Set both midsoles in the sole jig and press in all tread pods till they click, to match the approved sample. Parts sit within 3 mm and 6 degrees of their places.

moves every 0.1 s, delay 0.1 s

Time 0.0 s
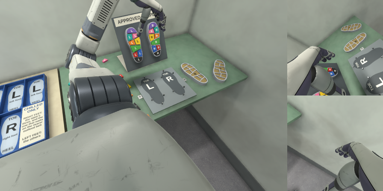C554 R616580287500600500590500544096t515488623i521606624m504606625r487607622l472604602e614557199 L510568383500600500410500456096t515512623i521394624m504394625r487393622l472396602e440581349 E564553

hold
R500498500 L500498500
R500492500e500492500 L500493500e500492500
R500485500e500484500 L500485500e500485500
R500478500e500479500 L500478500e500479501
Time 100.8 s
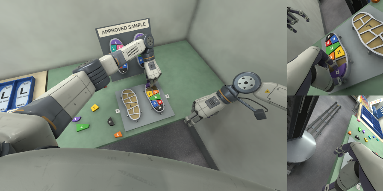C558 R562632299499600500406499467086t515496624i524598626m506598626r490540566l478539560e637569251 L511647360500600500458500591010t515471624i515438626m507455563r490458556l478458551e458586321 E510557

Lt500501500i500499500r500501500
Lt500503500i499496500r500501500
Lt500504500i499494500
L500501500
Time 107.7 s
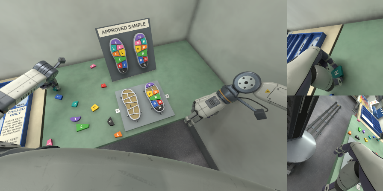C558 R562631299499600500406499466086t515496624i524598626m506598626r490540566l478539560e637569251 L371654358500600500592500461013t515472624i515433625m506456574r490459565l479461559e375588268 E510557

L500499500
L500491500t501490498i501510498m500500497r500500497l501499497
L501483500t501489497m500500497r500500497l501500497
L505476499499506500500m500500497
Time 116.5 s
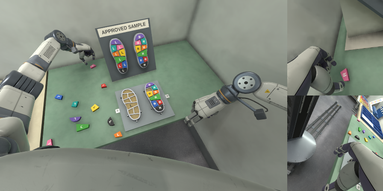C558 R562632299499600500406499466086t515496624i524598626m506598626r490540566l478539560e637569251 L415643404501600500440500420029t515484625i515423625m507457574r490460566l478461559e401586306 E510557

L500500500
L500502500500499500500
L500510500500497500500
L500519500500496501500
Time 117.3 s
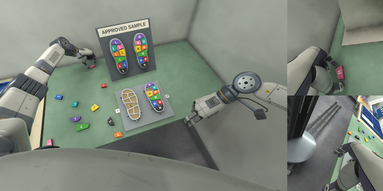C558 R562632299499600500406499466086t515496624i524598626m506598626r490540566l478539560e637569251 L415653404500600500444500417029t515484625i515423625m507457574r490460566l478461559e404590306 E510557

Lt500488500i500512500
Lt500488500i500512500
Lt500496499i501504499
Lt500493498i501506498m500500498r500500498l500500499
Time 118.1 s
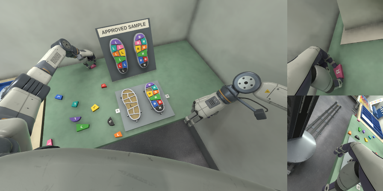C558 R562632299499600500406499467086t515496624i524598626m506598626r490540566l478539560e637569251 L415654404499600500444500417016t515474624i516431625m507456571r490460563l479461557e405590306 E510557

L502476496500501500500m500500497l500500498
L505472489500503500500m500500497r500500497l500500498
L511475472500505500500m500500497l500500498
L518480457500507499500m500500497r500499497l500499498
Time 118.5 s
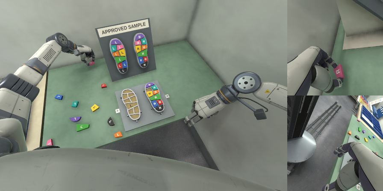C558 R562632298499600500406499466086t515496624i524598626m506598626r490540566l478539560e637569251 L417642398499600500441500420015t515474624i515432625m507456567r490460559l479460554e394587300 E510557

L525489447499508499500
L531496445499508499500m500500497l500499498
L541500449499508500500m500499498r499499498
L549500456499508500500
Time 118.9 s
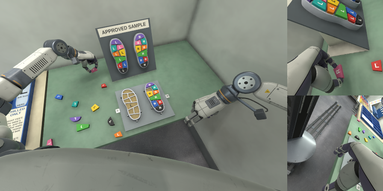C558 R562631299499600500406499467086t515496624i524598626m506598626r490540566l478539560e637569252 L431639376499600500432499427015t515474624i515432625m507456564r490459557l478459552e382585286 E510557

L556501464499508499500
L559501471500508499500
L562500477500508499500e515512512
L564500480499508500500e521515518
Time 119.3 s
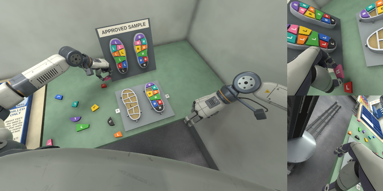C558 R562632299499600500406499466086t515496624i524598626m506598626r490540566l478539560e637569251 L455639363499600500424500435016t515474624i515432625m507455563r490458556l478459551e384589286 E510557

L565500484499508500500e528519521
L565500486500508500500e533520522
L565500487500508499500e536518522
L565500487500508499500
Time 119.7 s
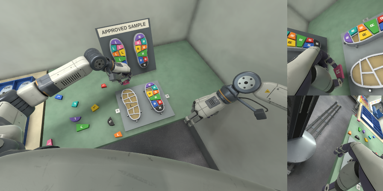C558 R562631299499600500406499466086t515496624i524598626m506598626r490540566l478539560e637569251 L483639356500600500417499445016t515474624i515432625m507455563r490458556l478459551e397596295 E510557

L561502488500508500500
L556504488500507500500
L540508491500505500500
L523510495500503500500
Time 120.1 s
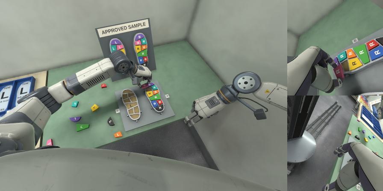C558 R562632299499600500406499466086t515496624i524598626m506598626r490540566l478539560e637569251 L506641352499600499411499454016t515474624i515432625m507455563r490458556l478459551e413602302 E510557

L509507498
L503503499
hold
hold
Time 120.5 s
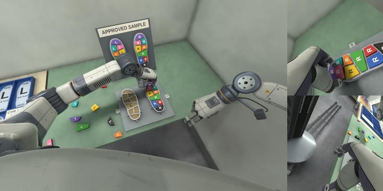C558 R562632299499600500406499466086t515496624i524598626m506598626r490540566l478539560e637569251 L509643351499600499411499455016t515474624i515432625m507455563r490458556l478459551e416603303 E510557

L498503501504506492500
L496505502507511486500
L496507501505508489500
L498506500502503496500
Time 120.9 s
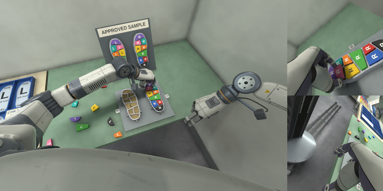C558 R562632299499600500406499467086t515496624i524598626m506598626r490540566l478539560e637569251 L508644352511599505408512464016t515475625i515432625m507455563r490458556l478459551e411604300 E510557

L500505500
L500504501
L499502500
Lt500492498i501508498r500499500l500499500
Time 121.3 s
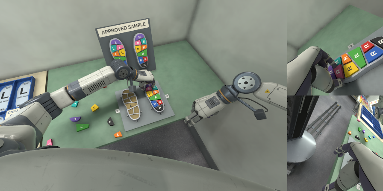C558 R562632299499600500406499467086t515496624i524598626m506598626r490540566l478539560e637569251 L508646352513599506407514465016t515475625i515432625m507455563r490458556l478459551e410605298 E510557

Lt500497499i501503499l500499500
L499501500t500501500i500499500r500501500l500501500
Lt500503500i500497500r500501500l500501500
Lt500505500i500496500
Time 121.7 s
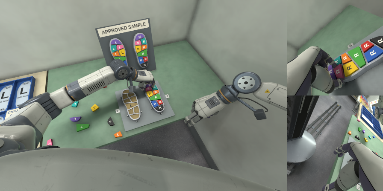C558 R562632299499600500406499466086t515496624i524598626m506598626r490540566l478539560e637569251 L508646352513599506407514465019t515476625i515430625m507455563r490459556l478459551e410605298 E510557

Lt500504500
Li500497500
hold
L501499500
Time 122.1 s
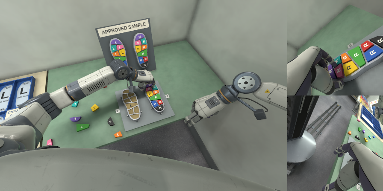C558 R562632299499600500406499466086t515496624i524598626m506598626r490540566l478539560e637569251 L508646352513599506407514465024t515480624i515427625m507455563r490459556l478459551e410605298 E510557

L500494500i500498500
L501489500t500498500i500499500m499501511r500501510l501502508
L502489500499500504500t500494499i501505500m499501510r500501509
L504492499497500507500t500499500i500502500m500500509r500500508l501501507
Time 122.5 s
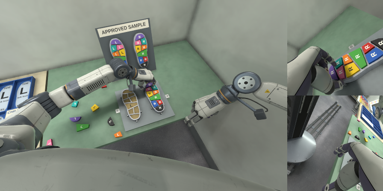C558 R562631299499600500406499466086t515496624i524598626m506598626r490540566l478539560e637569251 L508643352511599505407512465022t515478624i515426625m506457571r490460563l478461557e411604299 E510557

L505495499496500508500t500496500i500503500m500500502r500500502
L505496499496500508500t500502500i500499500m500500501r500500501
L503497500498500505500
Lm500500501
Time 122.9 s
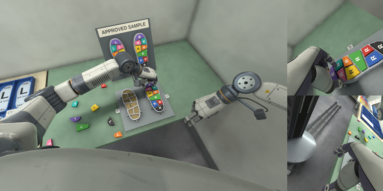C558 R562632299499600500406499466086t515496624i524598626m506598626r490540566l478539560e637569251 L509641351501600500407501464020t515477624i515428625m506457574r490460566l479461560e415602304 E510557

hold
hold
L504502503502500496500
L509504506503500493500
